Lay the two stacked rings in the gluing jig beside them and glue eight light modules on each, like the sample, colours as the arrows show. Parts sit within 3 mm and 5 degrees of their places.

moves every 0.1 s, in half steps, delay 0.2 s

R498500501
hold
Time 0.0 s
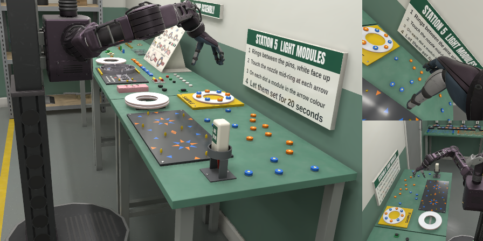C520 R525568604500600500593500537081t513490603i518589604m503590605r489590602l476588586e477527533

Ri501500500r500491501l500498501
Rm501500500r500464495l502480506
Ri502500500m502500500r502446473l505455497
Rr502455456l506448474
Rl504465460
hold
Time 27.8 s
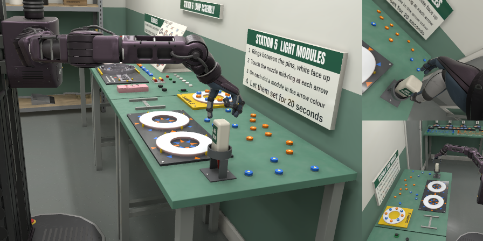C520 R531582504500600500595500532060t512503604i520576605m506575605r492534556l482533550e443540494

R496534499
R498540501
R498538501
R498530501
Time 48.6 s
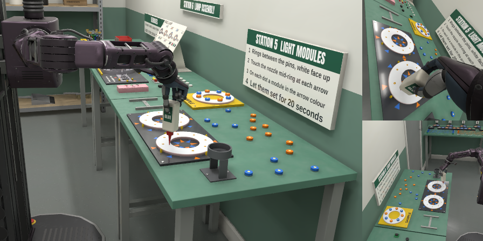C520 R497591538500600500551500586030t513517604i520560605m505560606r491536547l482535543e430541483

R500498502e498496500
R498486501t500519496m500491497
R498486501
hold
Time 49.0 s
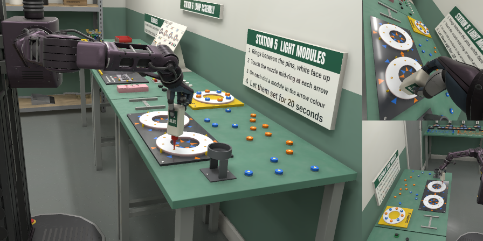C520 R500592535500600500551500586030t513517604i520560605m505560606r491536547l482535543e431541484

hold
R500478502
R500456500
R505428495500504500500
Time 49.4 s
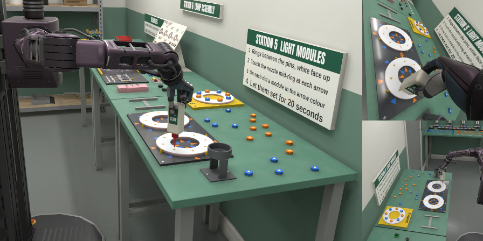C520 R500591535500600500551500586030t511517605i520559605m506560606r491536547l482535543e431541484

R513414487500510500500t503520495
R531420472500522500500
R545440457500530500500e509474512
R554468447500536500500e511478513
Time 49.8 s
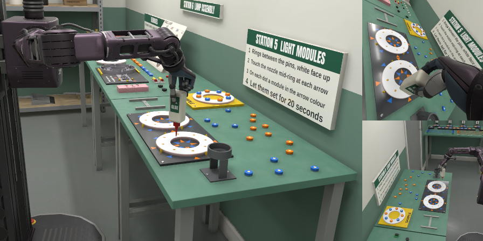C520 R501579533500600500553500585030t511517605i520559605m506560606r491536547l482535543e431538484

R556486443498538500500
R558498444498538500500
R558500444498538500500
R558500444500538498500
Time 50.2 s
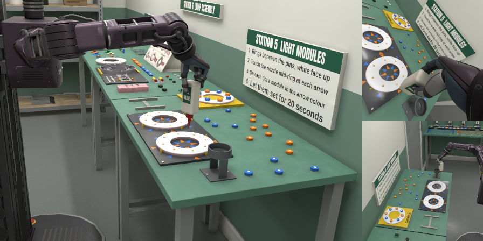C520 R511571523499600500572500570030t512517605i520559605m506560606r491536547l482535543e433533487

R556500445499538498500
R554508447499538498500
R548520454498534500500
R532542469500522500500
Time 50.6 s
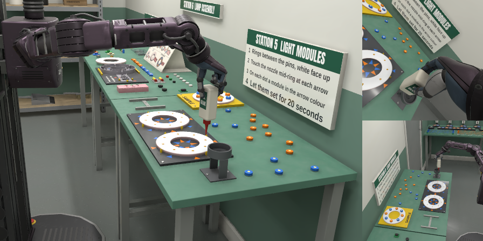C520 R524571511500600501587500549030t512517605i520559605m506560606r491536547l482535543e439533491

R518558484498512500500e513520507
R506560493e504520499
R500550500e500516498
R495528503
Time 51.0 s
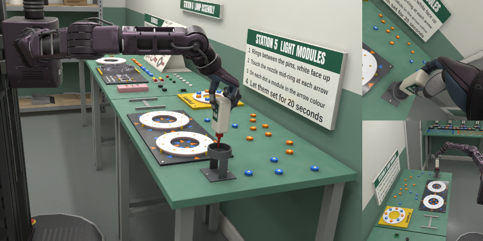C520 R531579504499600500594500533030t512517605i520559605m506560606r491536547l482535543e443536495

R495510503
hold
hold
R500498500
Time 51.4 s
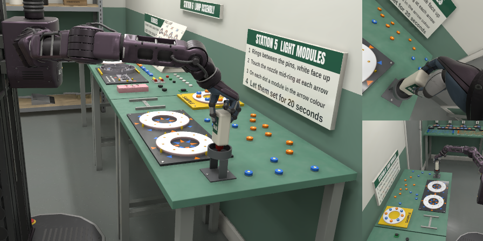C520 R531586504500600500594500533030t512517605i520559605m506560606r491536547l482535543e444538494

R500502500
R500506500t504520495
R498508501
R498508501
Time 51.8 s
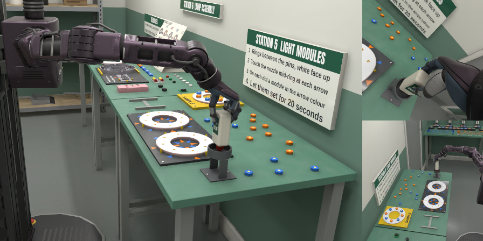C520 R531586503500600500594500533030t512517605i520559605m506560606r491536547l482535543e444538495

R498510501
R498510501
R498510501
R498510501
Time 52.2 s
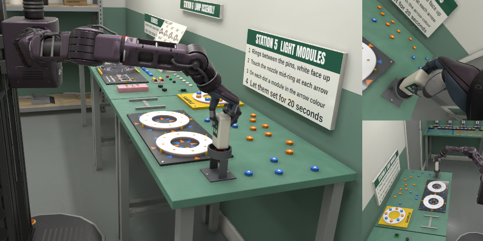C520 R532588503500600500594500533030t513517605i520559605m506559606r491536547l482535543e444539495

R498510501t501520495
R498508501
R498508501
R497508503
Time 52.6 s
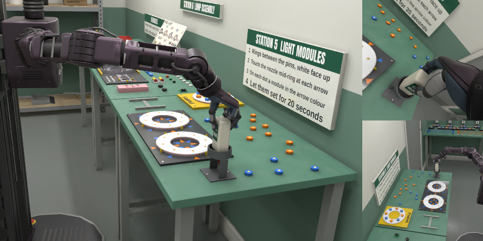C520 R532591503500600500594500533030t513517605i520559605m506559606r491536547l482535543e444540494

R497506503
R498498501
hold
hold
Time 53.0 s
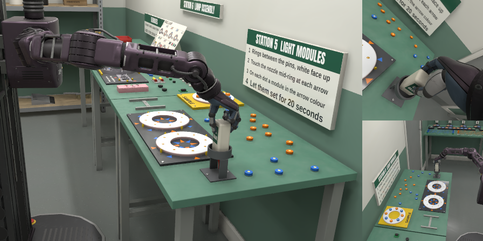C520 R532593503500600500595500533030t513517605i520559605m506559605r491536547l482535543e444541494

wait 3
Rt501519496i499491498
Rt500509498i499496499m500496498
Rt500499500i500501500m500501500
Rt500498500i500503500m500502500
Rt500496500i500504500m500504500
Rt500490500i500511500m500512500r500499502l500500501
Rr500498503l501498503
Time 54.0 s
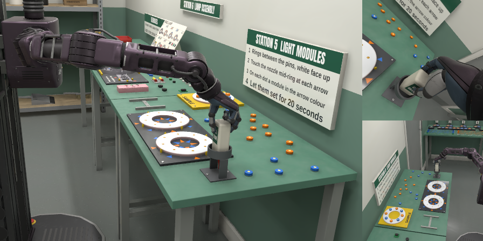C520 R532593503500600500594500533034t512514605i520561605m506561605r491536547l482535543e444541494

Rt500494500m500507500r500498506l500498505
R497496503t500499500l500499503
R498492501r500500503
R498484501t500501500m499500500r500500502l501500501
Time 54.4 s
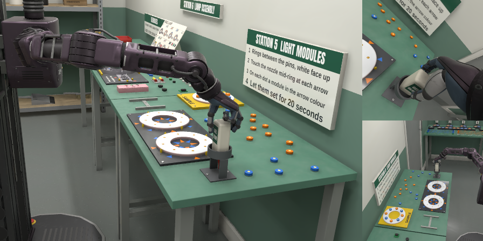C520 R532593503500600500594500533053t512506605i520571605m506572605r491534550l482533546e444541494

R498474501r500500502
R498464501
R498456501l500500501
R497452505r500500501l500500502
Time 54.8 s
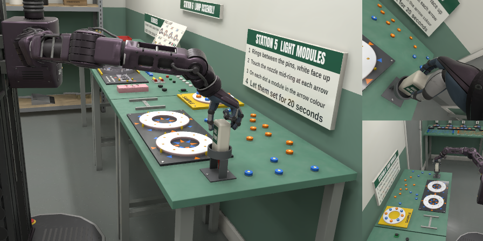C520 R532590503500600500594500533053t512506605i520572605m505572605r492534554l482533548e444540494

R498460518500498500500
R500472537
R501484566500496500500
R503490591500496500500e510478519
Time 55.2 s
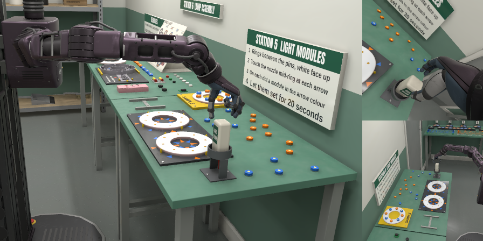C520 R532582504500600500594500533053t512506605i520572605m505572605r492534555l482533550e444537495

R502494605500494500500
R503496610500494498500
R502498612502494500500
R502498612502494500500e527482541
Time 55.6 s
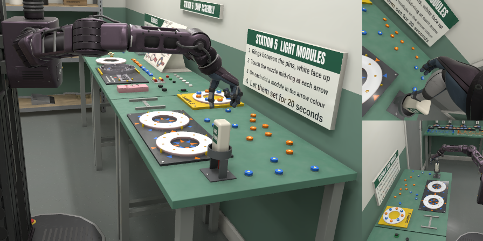C520 R532579521500600500593500536053t512506605i520572605m505572605r492534556l482533550e446533498

R502498613500494500500e528480548
R502498612500494498500e529482552
R502498612500494500500e529486558
R503498610500494500500e530488563
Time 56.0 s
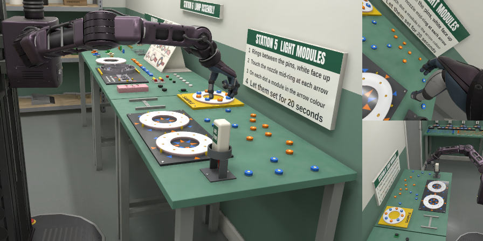C520 R533579543500600500592500540053t512506605i520572605m505572605r492534556l482533550e451529507

R503498610e528492564
R503498610500494498500e527494568
R502498612500494498500e526498574
R502500612500494500500e524502580
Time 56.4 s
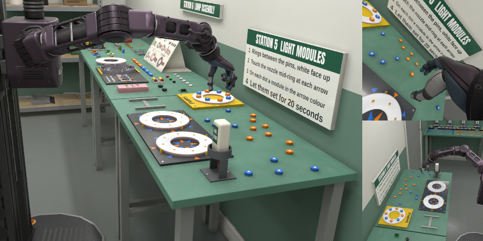C520 R535579565500600500590500543053t512506605i520572605m505572605r492534556l482533550e458527519

R502520605502494500500e523512577
R502544595e520526571
R501570574500496498500e519540558
R501588556e518550547
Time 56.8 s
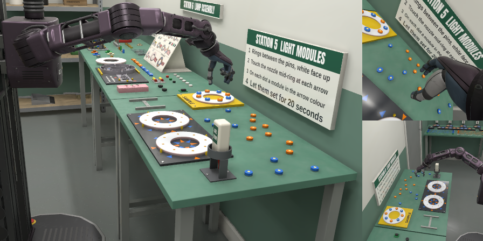C520 R536581587500600500588500547053t512506605i520572605m505572605r492534556l482533550e463527535

R500600537
R498602524
R499604514500498500500
R498600510
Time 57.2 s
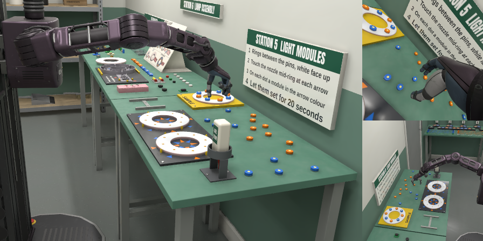C520 R536597599500600500587500548053t512506605i520572605m505572605r492534556l482533550e466537546

R499580506
R497558503
R498528501
hold
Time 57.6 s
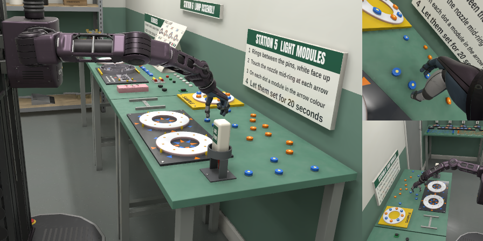C520 R536617601500600500587500549053t512506605i520572605m505572605r492534556l482533550e468549550

hold
hold
R498512500t500511500i500488500m500488500
R498524500
R498522500t500510500i500488500m500488500
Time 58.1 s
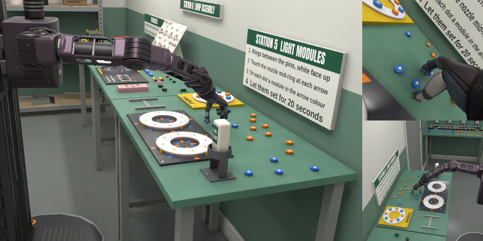C520 R536621601500600500587500549053t512506605i520572605m505572605r492534556l482533550e468552550

R500510500t500511500i500488500m500488500
R498504501t500510500i500495500m500494500
Rt500507500i500494500m500494500
Rt500503500
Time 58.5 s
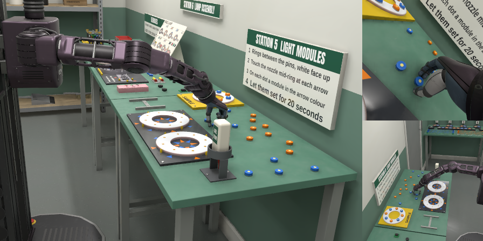C520 R536625601500600500587500549027t512518605i520558606m505558606r492534556l482533550e468555551

Rt501504498i499496499m500496498r500500499l500500499
Rt502510497i499494498m500494497r500500498l500500498
Rt502513496i499493498m500494497l501500498
Rt502514496r500500497l501500498
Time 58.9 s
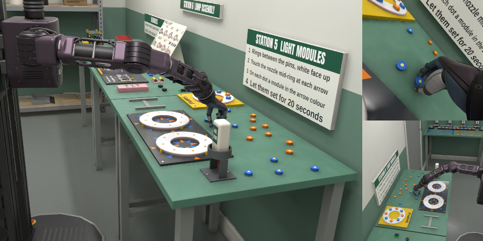C520 R536625601500600500587500549019t512522605i520554606m505554606r492534556l482533550e468555551

Rt502515496i499493498m500494498l501501498
Rr500500498
R498488501t501514496r500500498l500500498
R498472501
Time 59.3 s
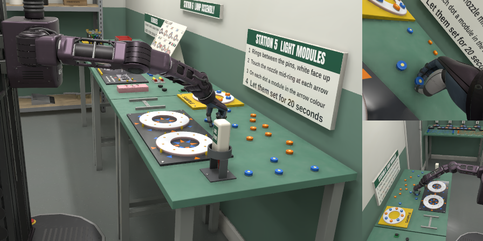C520 R536625601500600500587500549017t512523604i520553605m505553605r492534553l482533547e468555551

R484454498500498498500r500500498l500500498
R459444492500494500500e498444448
R428452483500488500500r500500498l500501498e494446422
R404470479500482500500e487454415
